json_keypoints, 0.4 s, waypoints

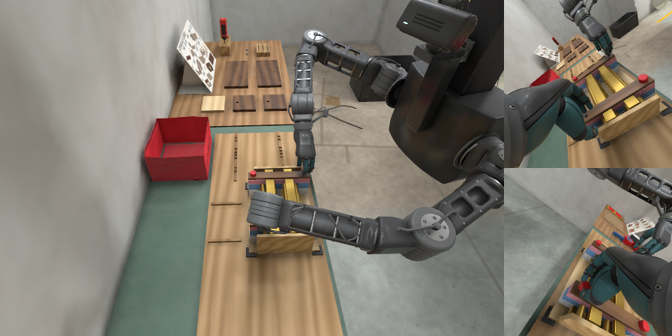R 421 -87 934, -1 0 -100, 26 97 -1, 12, tips 14 32 124, 24 60 125, 6 59 125, -10 43 56. L 635 115 968, 0 0 -100, 24 97 -1, 36, tips 15 -21 124, 24 -72 125, 6 -73 126, -10 -41 66. Base. Camera 811 600 1698, -19 -68 -70, -96 28 -1
{"right": {"points": [422.4, -86.2, 1054.1, 417.0, -102.4, 934.2, 425.5, -71.1, 934.0], "thumb": [14.1, 32.0, 123.7], "index": [24.3, 59.6, 125.1], "middle": [5.5, 59.4, 125.2], "ring": [-10.4, 43.0, 55.9]}, "left": {"points": [634.9, 115.2, 1088.2, 641.4, 141.9, 968.0, 627.7, 87.3, 968.3], "thumb": [14.8, -21.2, 124.3], "index": [24.1, -72.4, 125.4], "middle": [6.3, -72.7, 125.6], "ring": [-9.9, -40.7, 65.6]}, "base": [0.0, 0.0, 0.000]}

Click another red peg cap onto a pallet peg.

{"right": {"points": [421.8, -86.4, 1042.8, 419.3, -96.2, 922.8, 424.7, -76.6, 922.8], "thumb": [16.5, 55.9, 114.8], "index": [21.6, 46.8, 120.2], "middle": [5.4, 48.0, 120.0], "ring": [-10.4, 42.1, 55.9]}, "left": {"points": [635.4, 114.8, 1088.4, 642.1, 141.9, 968.3, 627.8, 86.8, 968.5], "thumb": [14.8, -19.7, 124.3], "index": [24.1, -71.5, 125.2], "middle": [6.3, -71.8, 125.6], "ring": [-10.0, -41.0, 65.5]}, "base": [0.0, -0.1, 0.000]}
